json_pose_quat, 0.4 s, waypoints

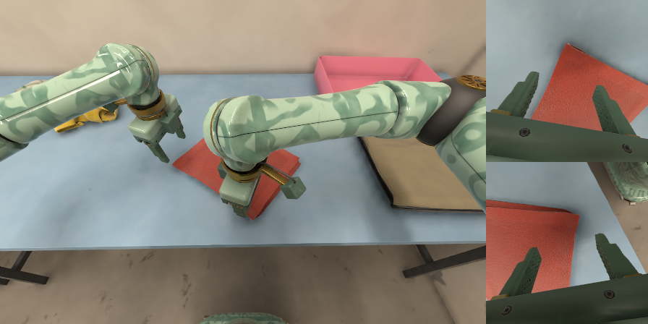R 384 -12 106, 11 -7 -99, -93 35 -13, 71. L 525 179 106, 10 -5 -99, 93 -36 11, 70. Base. Head 0 52. Camera 176 0 485, 62 0 -79, 0 -100 0
{"right": {"position": [0.384, -0.012, 0.106], "rotation": [0.027, -0.565, 0.822, -0.058], "gripper": 0.071}, "left": {"position": [0.525, 0.179, 0.106], "rotation": [0.050, 0.825, 0.563, 0.024], "gripper": 0.070}, "base": [0.000, 0.000, 0.000], "head": [-0.002, 0.906]}

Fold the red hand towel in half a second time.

{"right": {"position": [0.438, -0.023, 0.119], "rotation": [0.015, -0.738, 0.673, -0.041]}, "left": {"position": [0.514, 0.154, 0.120], "rotation": [0.034, 0.674, 0.738, 0.015]}, "head": [-0.002, 0.904]}
